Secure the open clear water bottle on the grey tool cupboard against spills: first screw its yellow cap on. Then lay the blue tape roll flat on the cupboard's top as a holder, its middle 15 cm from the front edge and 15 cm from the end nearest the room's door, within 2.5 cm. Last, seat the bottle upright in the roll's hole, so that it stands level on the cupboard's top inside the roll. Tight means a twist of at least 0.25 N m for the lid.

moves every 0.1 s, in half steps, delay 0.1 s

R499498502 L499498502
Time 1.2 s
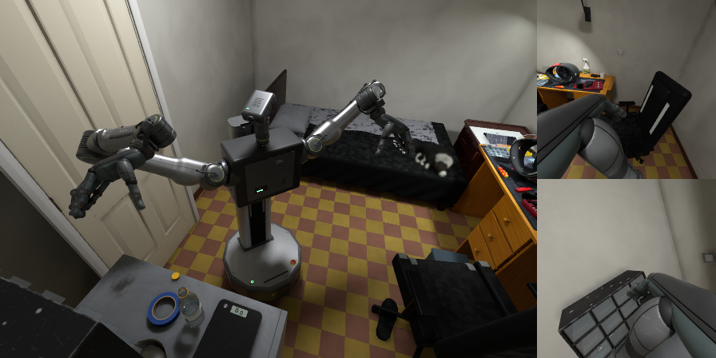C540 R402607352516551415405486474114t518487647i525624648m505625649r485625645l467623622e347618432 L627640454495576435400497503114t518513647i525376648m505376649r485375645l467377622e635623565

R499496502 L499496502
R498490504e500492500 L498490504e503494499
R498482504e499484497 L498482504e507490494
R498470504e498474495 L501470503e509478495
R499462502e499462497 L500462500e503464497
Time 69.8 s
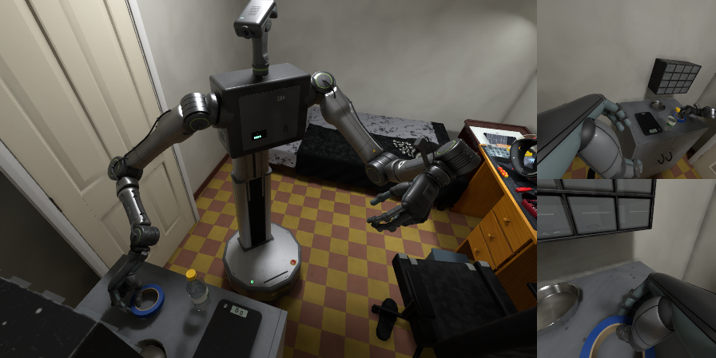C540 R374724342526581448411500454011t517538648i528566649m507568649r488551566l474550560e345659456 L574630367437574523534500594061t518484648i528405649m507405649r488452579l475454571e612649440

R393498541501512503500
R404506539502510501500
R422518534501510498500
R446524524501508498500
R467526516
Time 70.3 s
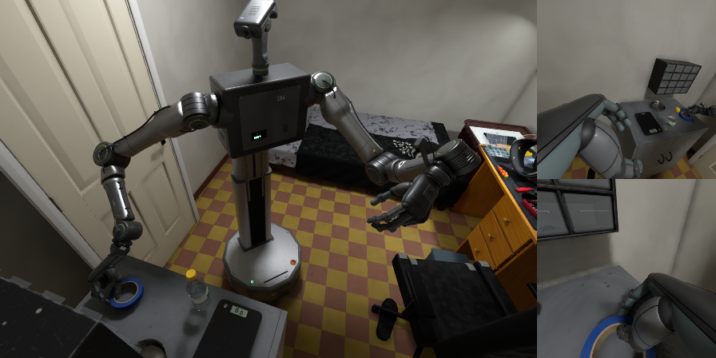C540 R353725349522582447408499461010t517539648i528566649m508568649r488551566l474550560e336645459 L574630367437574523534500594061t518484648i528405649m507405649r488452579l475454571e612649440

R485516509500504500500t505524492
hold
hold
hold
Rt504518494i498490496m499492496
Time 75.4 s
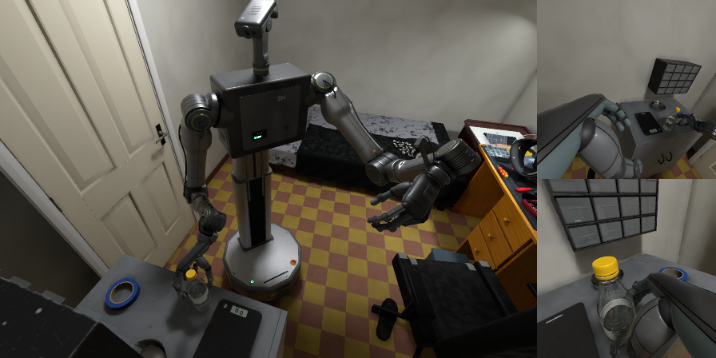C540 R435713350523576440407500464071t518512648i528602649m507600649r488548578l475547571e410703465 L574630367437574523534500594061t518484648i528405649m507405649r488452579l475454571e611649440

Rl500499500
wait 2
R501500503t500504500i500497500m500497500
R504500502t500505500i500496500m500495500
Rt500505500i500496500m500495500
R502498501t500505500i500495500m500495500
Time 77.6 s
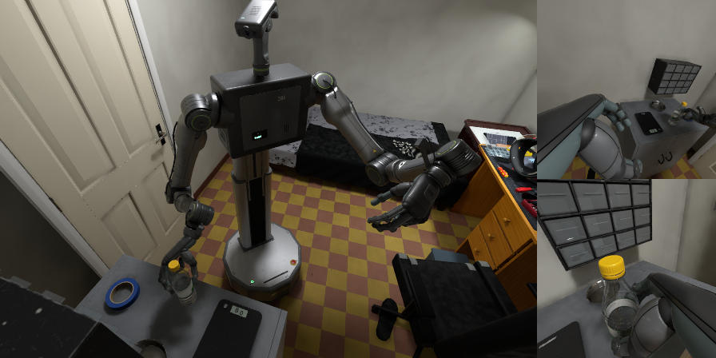C540 R422702350523574437406500466054t518518648i528590649m507591649r488548572l475548565e388695458 L574630367437574523534500594061t518484648i528405649m507405649r488452579l475454571e611649440

R371502516501508503500
R373502517501510503500r500501497l500501498
R373502517502510501500
R372500518502510501500
R372498518504510502500r500502499l500501499
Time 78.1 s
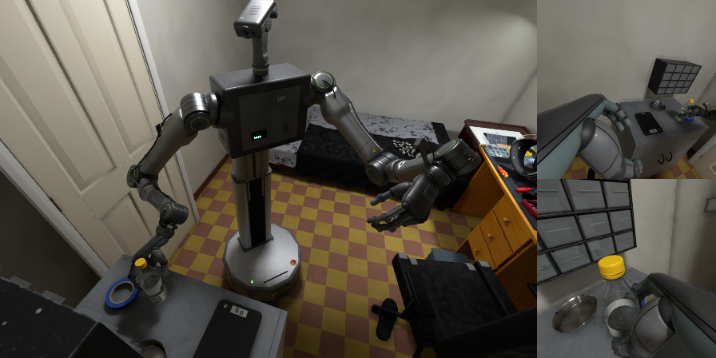C540 R394703352519574435404500471053t517519648i528589649m507590649r488549568l474549561e355671460 L574630367437574523534500594061t518484648i528405649m507405649r488452579l475454571e612649440

R372496518504510502500
R372496518504510502500
R382496516504510502500
R402494514504510502500
R432492510
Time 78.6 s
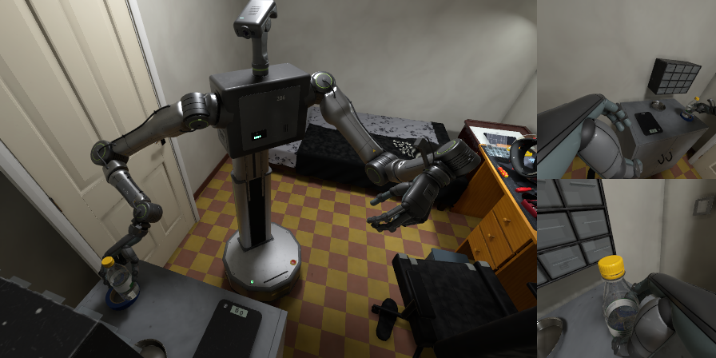C540 R367704355515576436403500478053t517519648i528589649m507591649r488551567l474550560e334640458 L574630367437574523534500594061t518484648i528405649m507405649r488452579l475454571e612649440

R464494508502504501500
R487494505
hold
hold
hold
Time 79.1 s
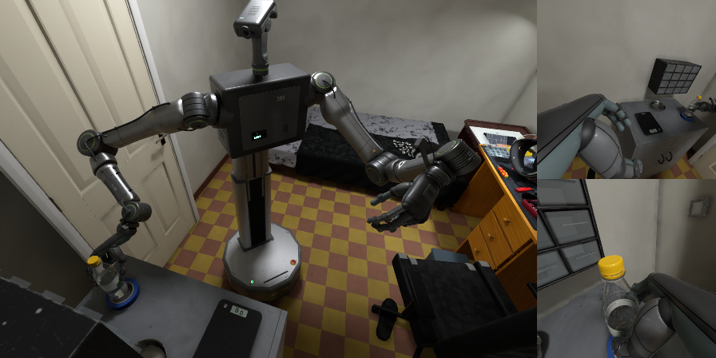C540 R359704356513576437402500481053t517519648i528589649m507590649r488551567l474550560e331630456 L574630367437574523534500594061t518484648i528405649m507405649r488452579l475454571e612649440

hold
hold
R502496505
hold
hold
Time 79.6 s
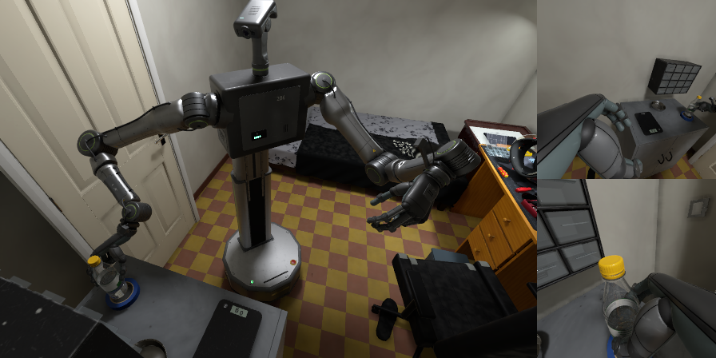C540 R359704356512576437402500481053t517519648i528589649m507590649r488551567l474550560e331630456 L574630367437574523534500594061t518484648i528405649m507405649r488452579l475454571e612649440

R500498504
R500502504
R498506504
R500508504
R500508504t503513499
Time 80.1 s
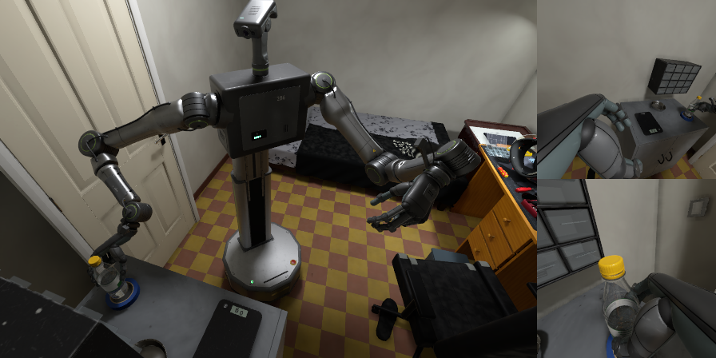C540 R359705356512577437402500481053t517519648i528589649m507590649r488551567l474550560e331631457 L574630367437574523534500594061t518484648i528405649m507405649r488452579l475454571e612649440

R500510504
R500510504
R500510504
R501510503
R501510503
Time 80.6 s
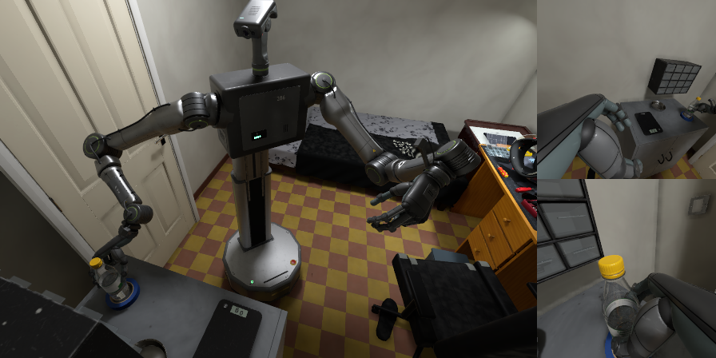C540 R359707356512576437402500481053t518519648i528589649m507590649r488551567l474550560e332635459 L574630367437574523534500594061t518484648i528405649m507405649r488452579l475454571e612649440

R501508503
R500508504
R500508504
R500510504
R501510503
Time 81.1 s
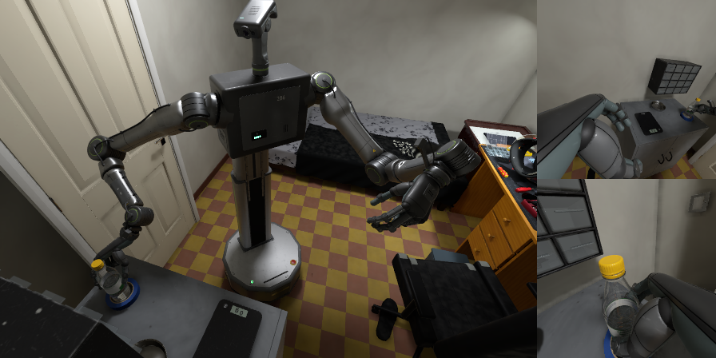C540 R358710356512576437402500481053t518519648i528589649m507590649r488551567l474550560e334639461 L574630367437574523534500594061t518484648i528405649m507405649r488452579l475454571e612649440

R501510503t501513498
R501508503
R502506505
R500504504
R500502504
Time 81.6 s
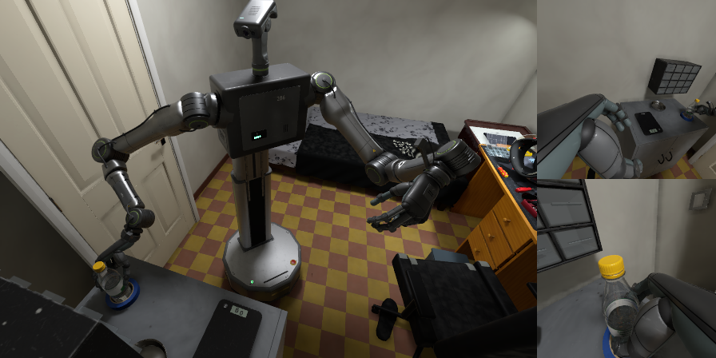C540 R358713356512576437402500481053t518519648i528589649m507590649r488551567l474550560e335642462 L574630367437574523534500594061t518484648i528405649m507405649r488452579l475454571e612649440

R501504503
R501506503
R501496503
hold
Rt499512498
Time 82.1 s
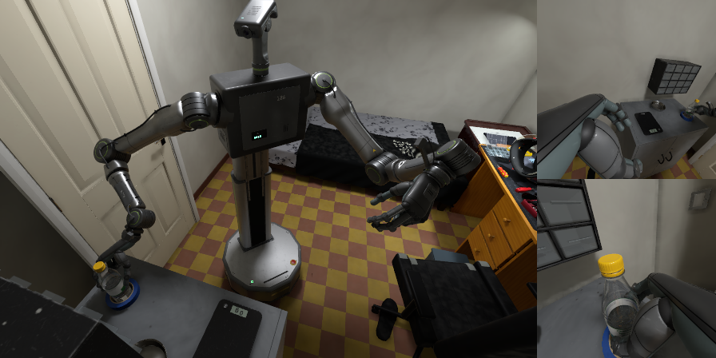C540 R359714356512576437402500481053t519519648i528589649m508590649r488551567l474550560e336643463 L574630367437574523534500594061t518484648i528405649m507405649r488452579l475454571e612649440

hold
hold
hold
Rt500509499i500495499m500496499
R501496503t500503500i500498500m500499500
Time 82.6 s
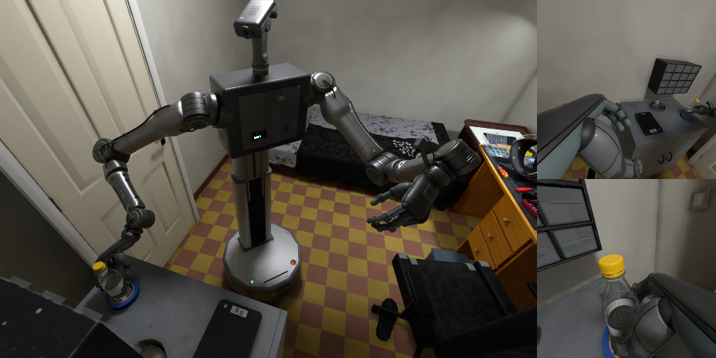C540 R358713356512576437402500481053t518519648i528589649m507590649r488551567l474550560e336643462 L574630367437574523534500594061t518484648i528405649m507405649r488452579l475454571e612649440

R501494503t500499500i500501500m500501500
hold
R501492503i500501500m500501500
R501492507t501500500i500501500
R499490523t501498500i500503500m500503500
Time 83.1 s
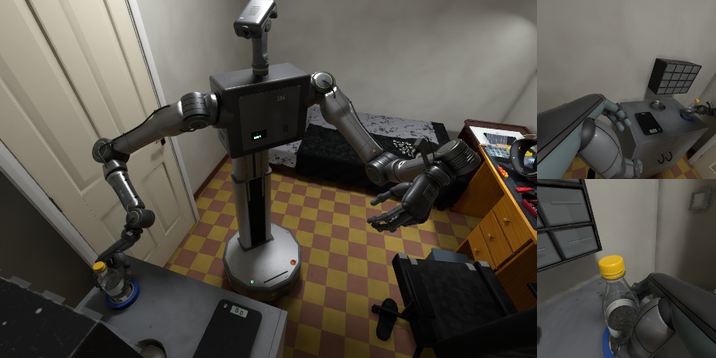C540 R358713356512576437402500481057t517516648i528591649m507592649r488551567l474550560e335642462 L574630367437574523534500594061t518484648i528405649m507405649r488452579l475454571e612649440

R493488545t501494500i500508500m500507500r500499502l501498502
R490486563t500490500i500513500m500510500r500496504l500499504
R490484572t500489500i500513500m500511500r500498507l500498504
R499478578t500490500i500510500m500510500r500499504l501497505
R508470582t500490500i500509500m500510500r500500503l501497504
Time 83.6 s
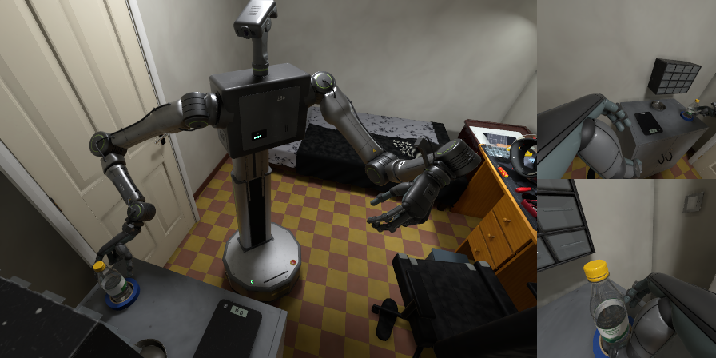C540 R357711365512576437402500481078t518507648i528605650m508603649r488548571l474549564e333636467 L574630367437574523534500594061t518484648i528405649m507405649r488452579l475454571e612649440

R519460587t500490500i500509500m500511500r500500502l501499504
R526454590t500490500i500510500m500511500r500500502
R529454584r500500502l501500502
R526460570r500500502l500500502
R518474545r500500502
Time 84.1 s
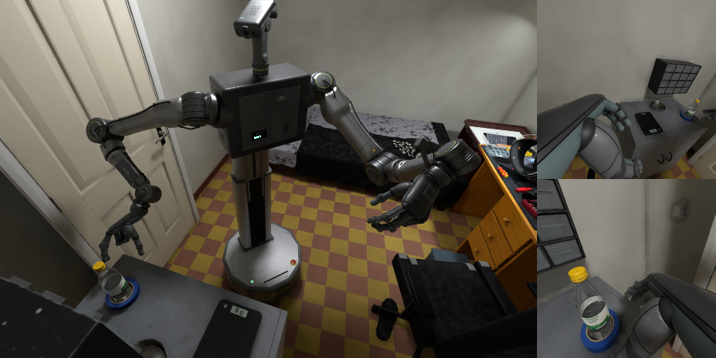C540 R360704382512577437402500481109t518492648i528620650m508619649r489548575l475546569e330625477 L574630367437574523534500594061t518484648i528405649m507405649r488452579l475454571e612649440

R507486523r500500502
Rr500500502
hold
hold
hold
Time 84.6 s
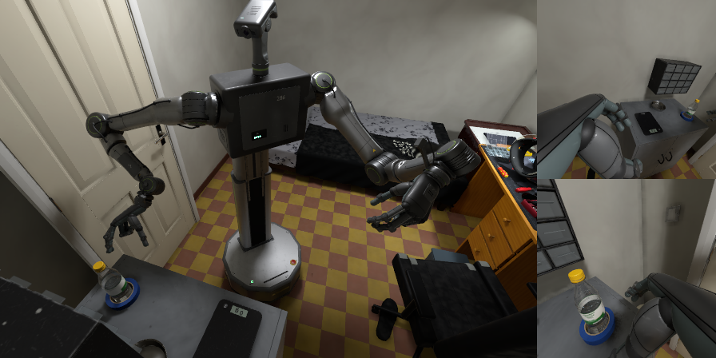C540 R362700387512576437402500481111t518491648i528620650m508620649r489548578l474546571e329622480 L574630367437574523534500594061t518484648i528405649m507405649r488452579l475454571e611648440

hold
hold
hold
hold
hold
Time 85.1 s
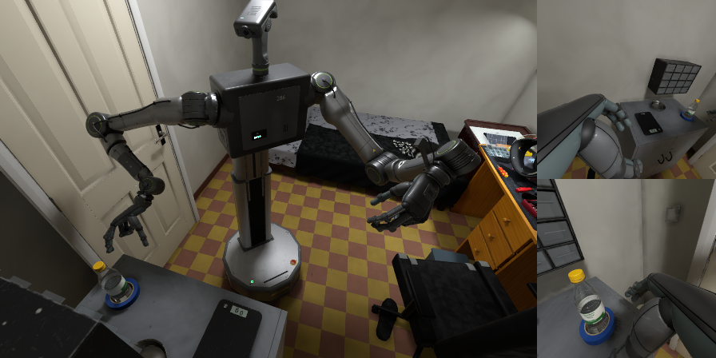C540 R362700387512576437402500481111t518491648i528620650m508620649r489548578l474546571e329622480 L574630367437574523534500594061t518484648i528405649m507405649r488452579l475454571e612649440

hold
hold
hold
hold
hold
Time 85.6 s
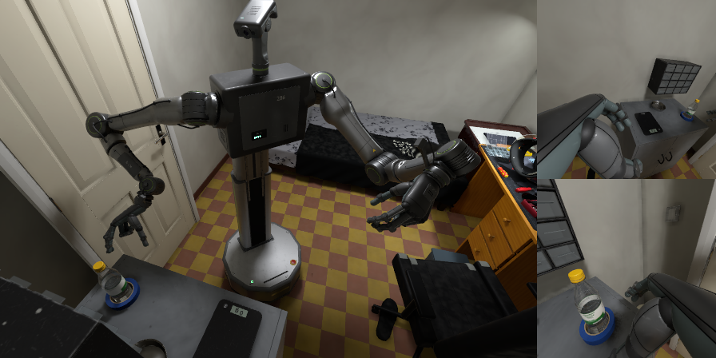C540 R362700387512576437402500481111t518491648i528620650m508620649r489548578l474546571e329622480 L574630367437574523534500594061t518484648i528405649m507405649r488452579l475454571e612649440

done
